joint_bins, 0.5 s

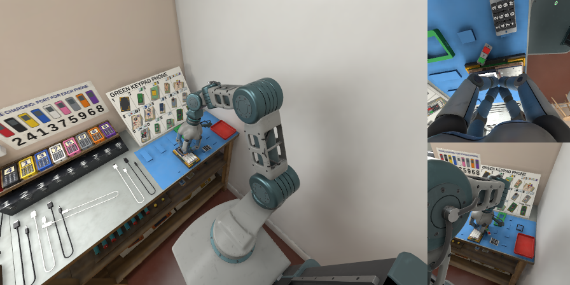R joints 82 -81 24 100 -32 51 -107, 475 -43 63, 1 33 -94, -68 70 24, 6, tips 0 -12 158, 13 0 158, 0 13 158, -12 0 158. Torso joints 480. Base. Camera 4 119 667, 54 -37 -76, -57 -82 0

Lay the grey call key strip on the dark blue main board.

147 150 147 125 95 91 187 28 128 122 128 133 128 128 128 133 128 123 128 128 128 128 128 128
